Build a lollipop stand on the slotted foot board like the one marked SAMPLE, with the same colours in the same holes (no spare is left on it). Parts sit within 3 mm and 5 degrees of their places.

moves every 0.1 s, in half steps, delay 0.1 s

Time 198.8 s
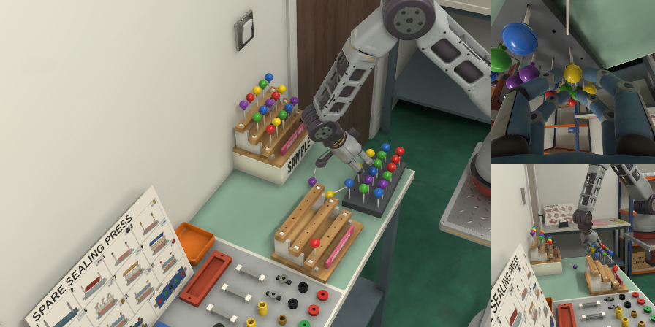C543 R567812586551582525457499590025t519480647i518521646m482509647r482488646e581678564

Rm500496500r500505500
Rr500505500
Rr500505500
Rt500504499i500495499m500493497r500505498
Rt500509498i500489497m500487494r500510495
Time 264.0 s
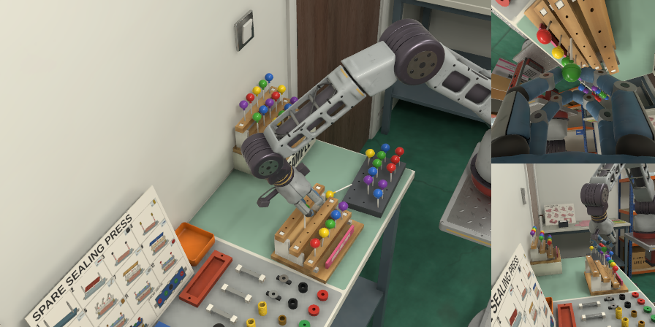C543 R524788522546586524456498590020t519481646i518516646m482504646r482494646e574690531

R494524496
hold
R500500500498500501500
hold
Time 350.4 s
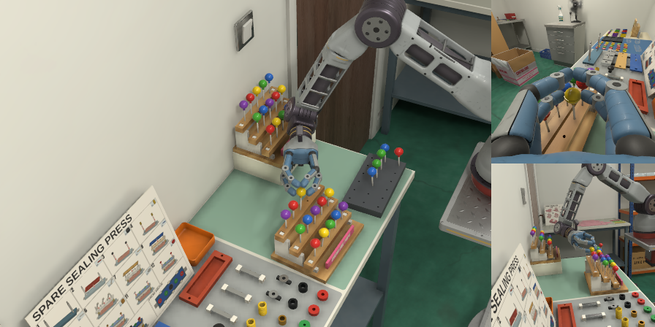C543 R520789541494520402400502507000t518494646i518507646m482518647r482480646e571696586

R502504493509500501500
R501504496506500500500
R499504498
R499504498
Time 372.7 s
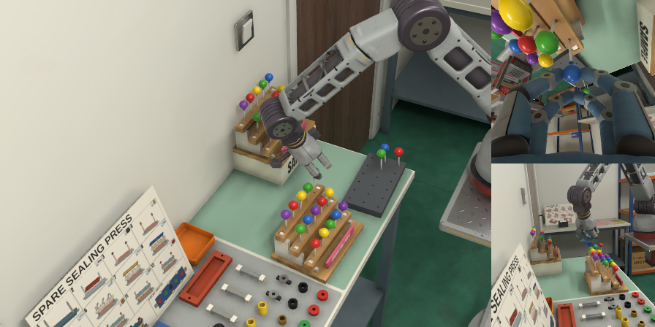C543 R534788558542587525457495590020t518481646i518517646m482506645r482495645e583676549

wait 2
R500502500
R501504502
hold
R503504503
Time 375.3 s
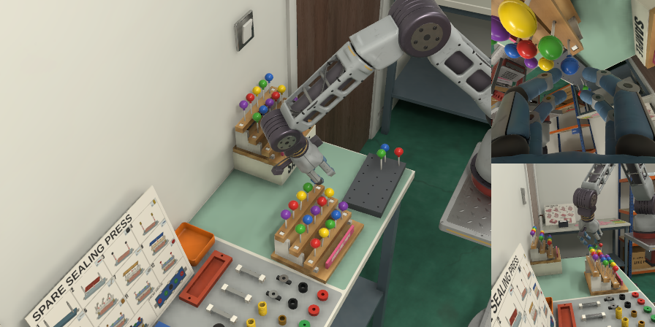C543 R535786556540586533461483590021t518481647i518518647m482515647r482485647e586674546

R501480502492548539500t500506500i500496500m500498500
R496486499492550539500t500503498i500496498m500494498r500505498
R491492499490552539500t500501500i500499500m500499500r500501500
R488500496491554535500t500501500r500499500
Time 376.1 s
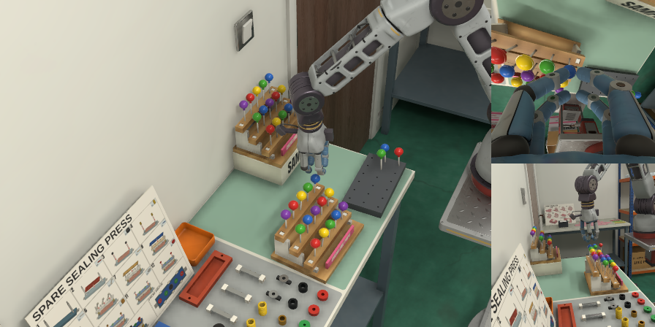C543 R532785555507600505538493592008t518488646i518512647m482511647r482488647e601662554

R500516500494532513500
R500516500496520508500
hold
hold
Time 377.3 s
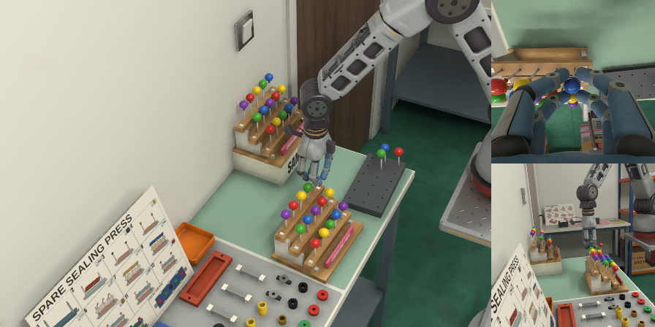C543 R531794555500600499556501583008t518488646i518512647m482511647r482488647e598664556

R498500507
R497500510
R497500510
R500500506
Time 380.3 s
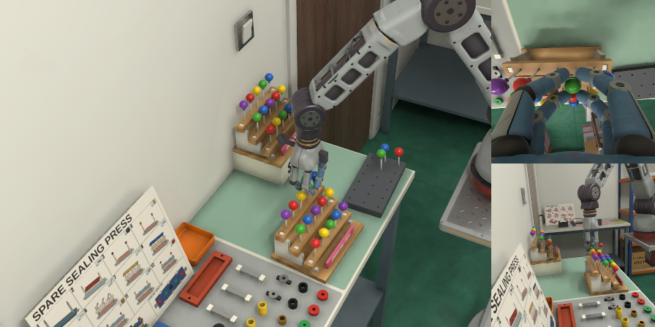C543 R526793547500600500557500583008t518488646i518512647m482511647r482488647e595666551

R501500502
R499500509
R496500512
R496500512
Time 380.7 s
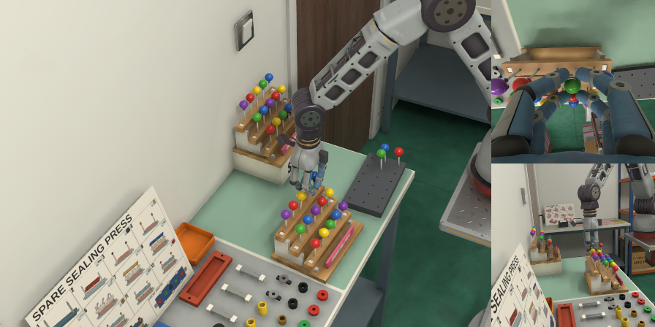C543 R526793547500600500557500583008t518488646i518512647m482511647r482488647e595666552

R499500509
R503500508
hold
R501500504
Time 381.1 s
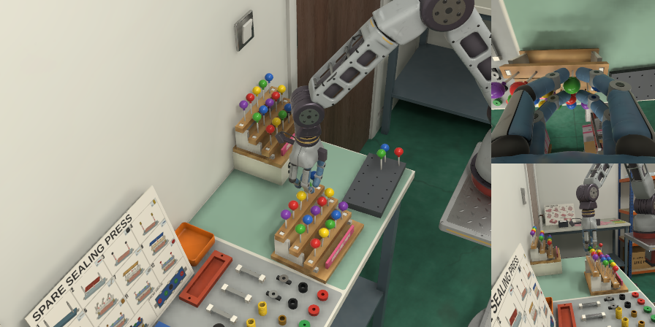C543 R526794549500600500557500582008t518488646i518512647m482511647r482488647e595666553

R501498502
R500496500
R499488498
R499482498
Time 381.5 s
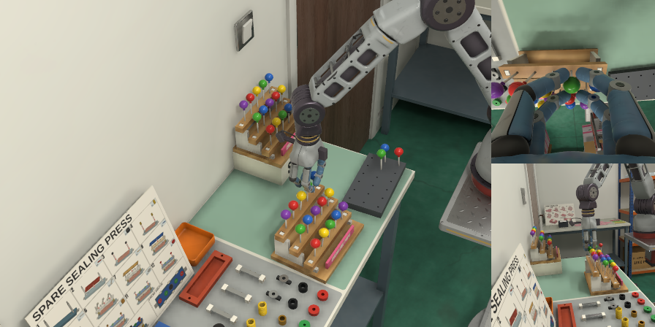C543 R526793549500600500557500582008t518488646i518512647m482511647r482488647e596666553

R498476494
R494480489
R483486470
R476494453
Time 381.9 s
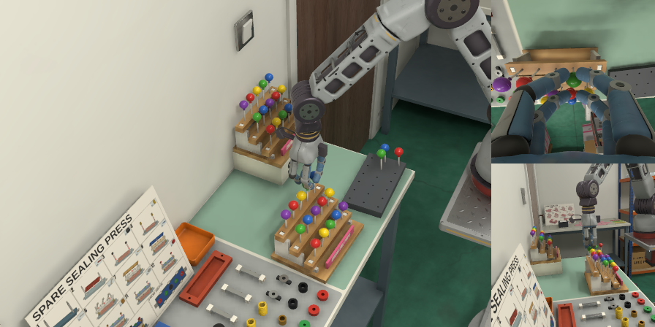C543 R525789548500600500557500583008t518488646i518512647m482511647r482488647e597665552

R477500451
R485500467
R490500484
R496500495
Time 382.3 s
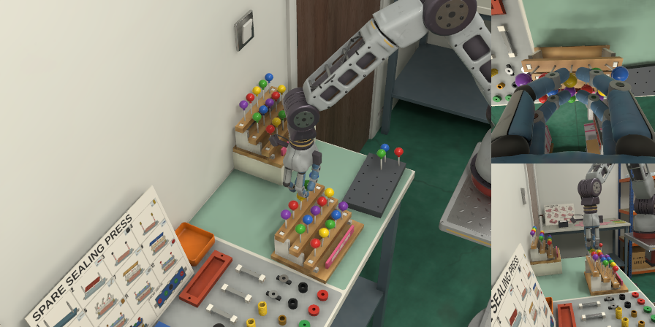C543 R521788540501600500556500583008t518488646i518512647m482511647r482488647e594667548

hold
hold
hold
R502514499
R502526499
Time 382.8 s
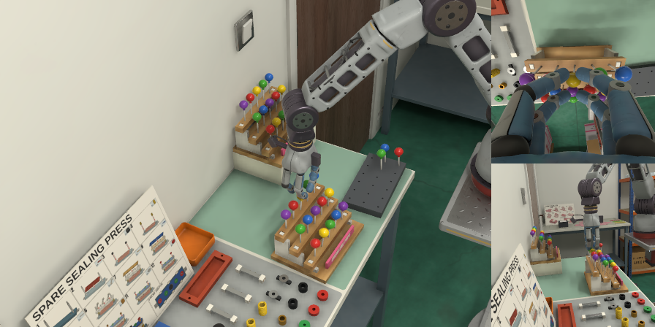C543 R521790539500600500557500583008t518488646i518512647m482511647r482488647e594667548

R502528499
R502516499
R500508500
R499504498
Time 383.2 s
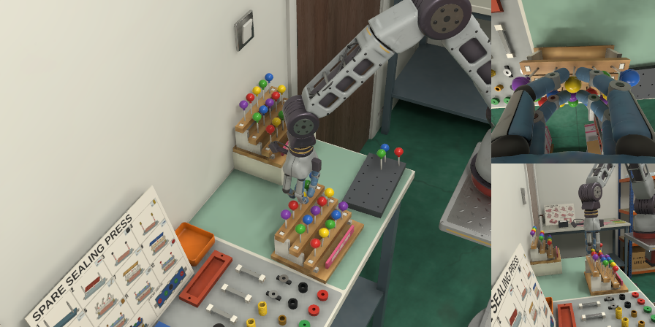C543 R521793539501600500557500583008t518488646i518512647m482511647r482488647e592669548

R497502497
R498500494
R496500501
R498500507
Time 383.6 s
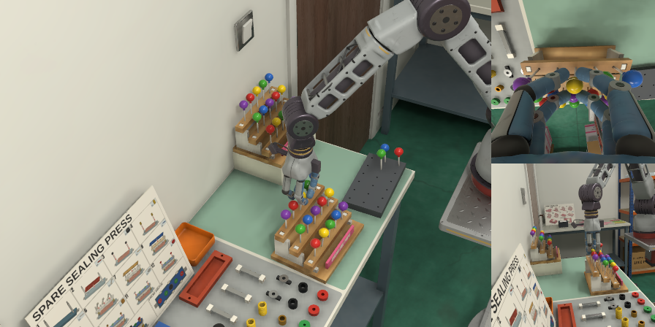C543 R521793539500600500556500583008t518488646i518512647m482511647r482488647e592669548

R498500511
R498500511
R499500511
R503502508
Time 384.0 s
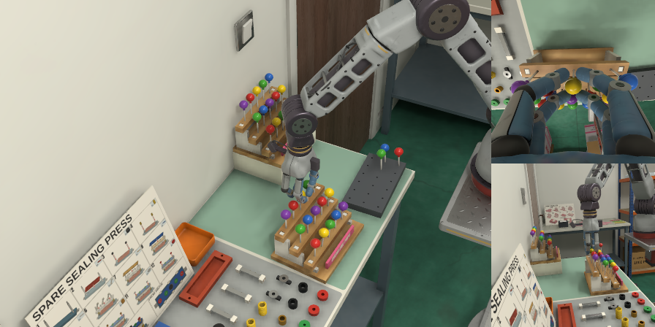C543 R520794541501600500557500582008t518488646i518512647m482511647r482488647e592669549

R504500505
hold
R501498502
R500496500
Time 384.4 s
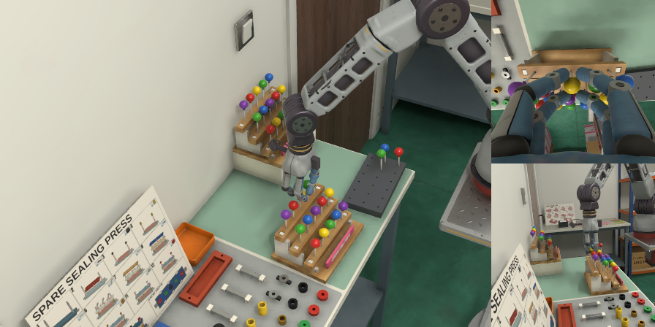C543 R521794542500600500557500583008t518488646i518512647m482511647r482488647e592669549

R500488500
R499480498
R498476494
R494478487
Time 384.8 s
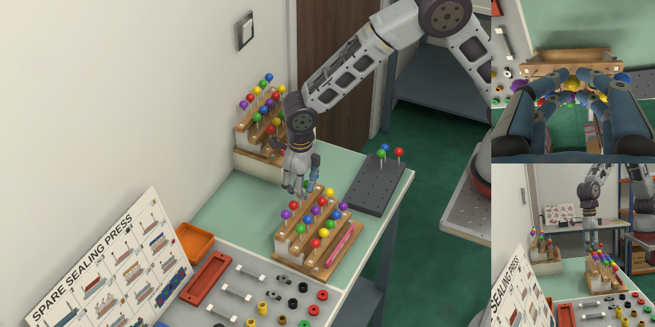C543 R521790541500600500557500582008t518488646i518512647m482511647r482488647e594667549

R483488468
R474496450
R474500450
R481500464
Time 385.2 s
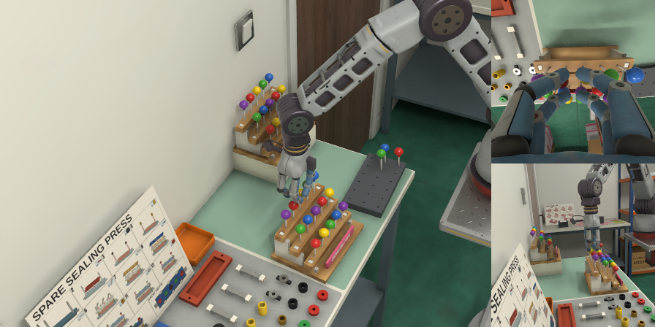C543 R517788533501600500556500583008t518488646i518512647m482511647r482488647e592669545

hold
R498500494
hold
R500500500
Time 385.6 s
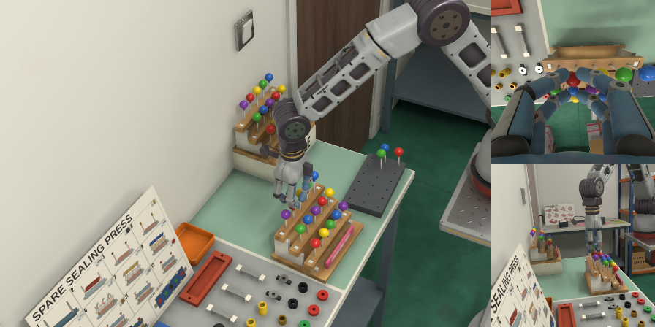C543 R516789531501600500556500583008t518488646i518512647m482511647r482488647e591670544

hold
R500508500
R502520499499500498500
R502528499
R500522500
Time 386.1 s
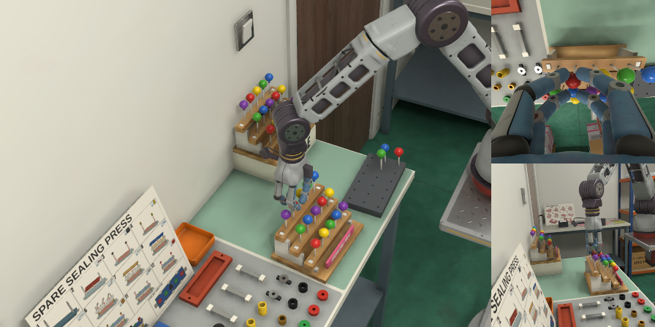C543 R516792531501600500556500583008t518488646i518512647m482511647r482488647e589671544

R500512500
R500506500
R499504503
R498502507
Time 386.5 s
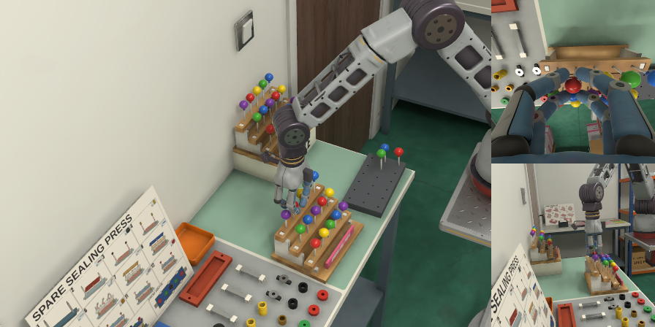C543 R516794531501600500556500583008t518488646i518512647m482511647r482488647e588672544

R497500510
R497498510
R499500509
R503500508
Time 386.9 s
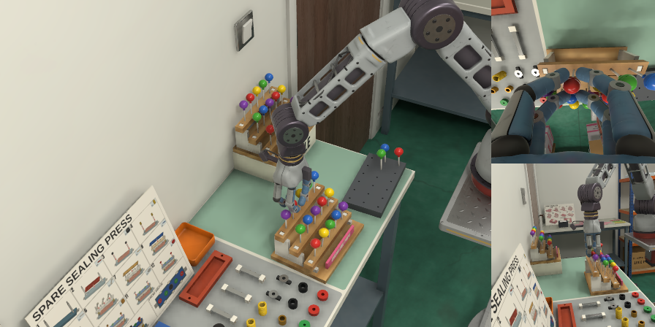C543 R515794533501600499557500582008t518488646i518512647m482511647r482488647e588672545

hold
R501500504
R501500502
R501498502
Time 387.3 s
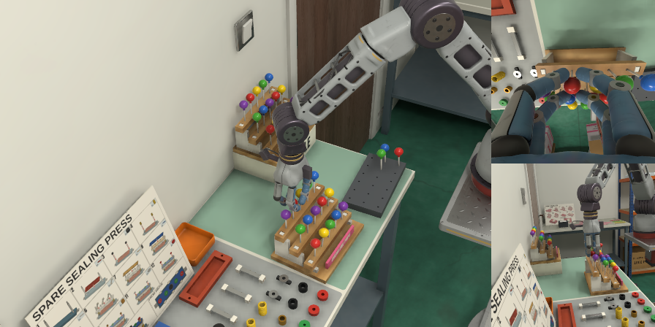C543 R516794534501600499557500582008t518488646i518512647m482511647r482488647e588672545

R499492498
R499484498
R499478496
R497476492
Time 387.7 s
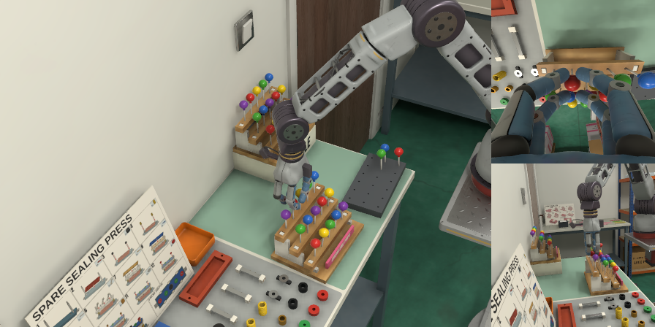C543 R516791534501600499556500583008t518488646i518512647m482511647r482488647e589671545

R488482479
R479490457
R474500448
R479502457
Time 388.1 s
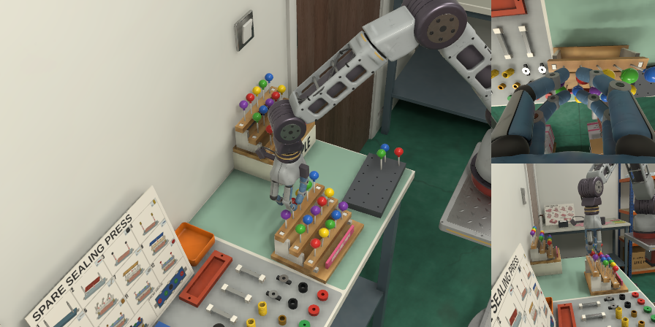C543 R512789526501600500556500583008t518488646i518512647m482511647r482488647e588672542

R487500475
hold
hold
R500500500
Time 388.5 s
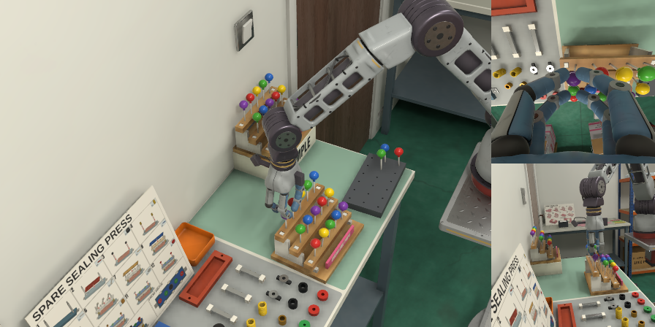C543 R510788523501600500556500583008t518488646i518512647m482511647r482488647e587674541

hold
R500502500
R501514502
R501526502499500503500
R499526503
R500516500
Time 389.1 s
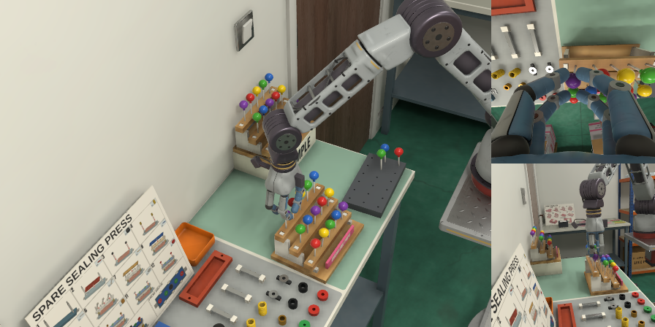C543 R510792524500600499557501582008t518488646i518512647m482511647r482488647e586675541

R500508500
R500504500
R499502504
R498502507
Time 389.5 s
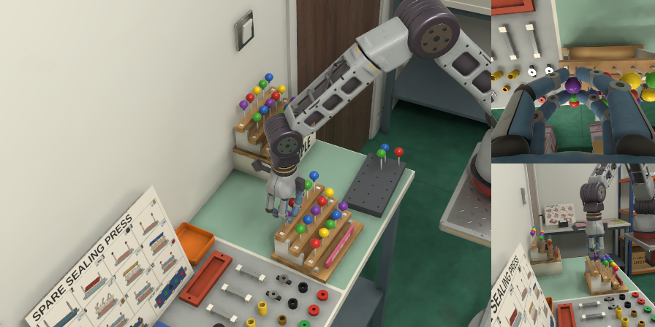C543 R510793524500600499557501583008t518488646i518512647m482511647r482488647e585675541

R499500509
R497500510
R501500508
R503500508
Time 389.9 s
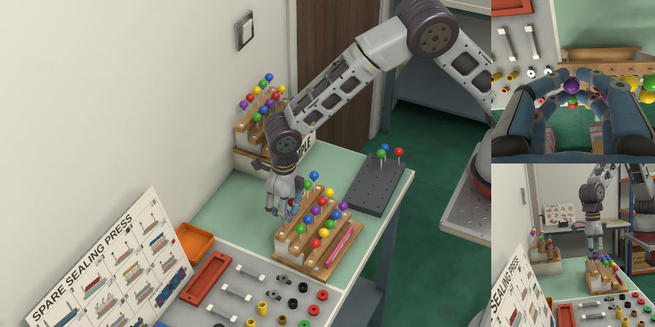C543 R510794525500600499556501583008t518488646i518512647m482511647r482488647e585675541

R504500505
R501500504
R501498502
R500494500
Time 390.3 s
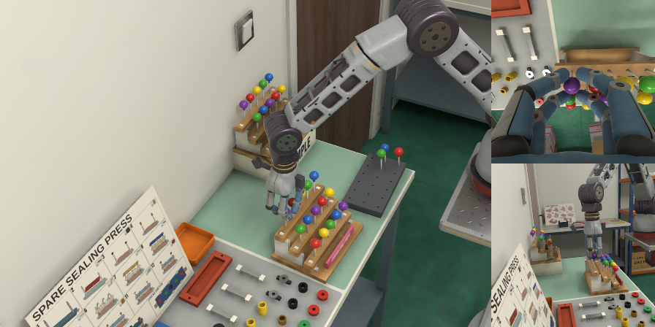C543 R510794526500600499556501583008t518488646i518512647m482511647r482488647e585675542

R499488498
R499480498
R505468502
R514462510
